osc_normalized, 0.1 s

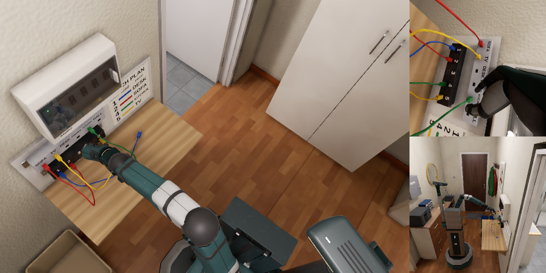R -28 -649 283, -58 -47 -67, 63 -78 0, 20, tips 16 22 124, 15 71 126, 6 43 74. Base. Camera 237 -96 1373, -44 -21 -87, -58 81 11

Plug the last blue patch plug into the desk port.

[-0.007, -0.003, 0.000, 0.000, 0.000, 0.000, 0.58, 0.000, 0.000, 0.000, 0.000, 0.000, 0.000, 0.000, 0.000, 0.000, -0.050, 0.001, -0.071]
